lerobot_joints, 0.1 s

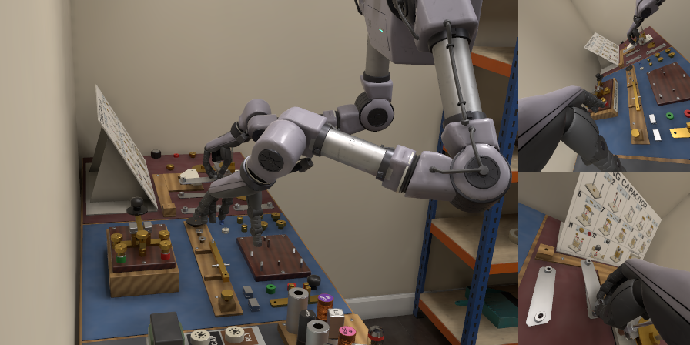R joints -11 8 95 -12 -48 32, 423 -361 75, 5 -2 -100, 92 -38 5, 6, tips 15 35 123, 21 58 125, 5 55 123, -12 41 57, -27 39 53. L joints -17 37 127 56 -68 -30, 369 289 211, 3 -4 -100, -64 77 -5, 96, tips 15 12 123, 26 -105 124, 5 -106 125, -16 -106 122, -40 -102 103. Torso joints 586. Base. Camera 390 1381 721, -5 -94 -34, -100 3 5
{"right_j1.pos": -11.1, "right_j2.pos": 8.2, "right_j3.pos": 95.0, "right_j4.pos": -12.0, "right_j5.pos": -47.9, "right_j6.pos": 31.8, "right_grip.pos": 6, "right_thumb_x.pos": 14.7, "right_thumb_y.pos": 35.2, "right_thumb_z.pos": 123.2, "right_index_x.pos": 21.4, "right_index_y.pos": 58.0, "right_index_z.pos": 124.8, "right_middle_x.pos": 5.0, "right_middle_y.pos": 54.5, "right_middle_z.pos": 123.4, "right_ring_x.pos": -11.6, "right_ring_y.pos": 41.4, "right_ring_z.pos": 56.9, "right_little_x.pos": -27.4, "right_little_y.pos": 38.6, "right_little_z.pos": 52.6, "left_j1.pos": -16.8, "left_j2.pos": 37.0, "left_j3.pos": 126.7, "left_j4.pos": 55.7, "left_j5.pos": -67.8, "left_j6.pos": -30.2, "left_grip.pos": 100, "left_thumb_x.pos": 15.0, "left_thumb_y.pos": 12.0, "left_thumb_z.pos": 123.1, "left_index_x.pos": 25.9, "left_index_y.pos": -105.4, "left_index_z.pos": 124.4, "left_middle_x.pos": 5.0, "left_middle_y.pos": -106.2, "left_middle_z.pos": 125.3, "left_ring_x.pos": -16.1, "left_ring_y.pos": -106.3, "left_ring_z.pos": 121.7, "left_little_x.pos": -39.7, "left_little_y.pos": -102.0, "left_little_z.pos": 103.2, "t1.pos": 585.8, "forward.pos": 0.0, "left.pos": 0.0, "turn_left.pos": 0.0}

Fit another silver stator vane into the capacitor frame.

{"right_j1.pos": -10.0, "right_j2.pos": 19.2, "right_j3.pos": 98.8, "right_j4.pos": 9.7, "right_j5.pos": -49.1, "right_j6.pos": 14.1, "right_grip.pos": 0, "right_thumb_x.pos": 17.8, "right_thumb_y.pos": 58.4, "right_thumb_z.pos": 113.3, "right_index_x.pos": 20.5, "right_index_y.pos": 44.4, "right_index_z.pos": 119.5, "right_middle_x.pos": 5.0, "right_middle_y.pos": 47.2, "right_middle_z.pos": 119.9, "right_ring_x.pos": -11.5, "right_ring_y.pos": 41.5, "right_ring_z.pos": 56.5, "right_little_x.pos": -27.3, "right_little_y.pos": 39.5, "right_little_z.pos": 51.7, "left_j1.pos": -16.8, "left_j2.pos": 36.9, "left_j3.pos": 126.7, "left_j4.pos": 55.5, "left_j5.pos": -67.9, "left_j6.pos": -30.2, "left_grip.pos": 100, "left_thumb_x.pos": 15.0, "left_thumb_y.pos": 12.0, "left_thumb_z.pos": 123.1, "left_index_x.pos": 25.9, "left_index_y.pos": -105.4, "left_index_z.pos": 124.4, "left_middle_x.pos": 5.0, "left_middle_y.pos": -106.2, "left_middle_z.pos": 125.3, "left_ring_x.pos": -16.1, "left_ring_y.pos": -106.3, "left_ring_z.pos": 121.7, "left_little_x.pos": -39.7, "left_little_y.pos": -102.0, "left_little_z.pos": 103.2, "t1.pos": 585.8, "forward.pos": 0.0, "left.pos": -0.2, "turn_left.pos": 0.0}
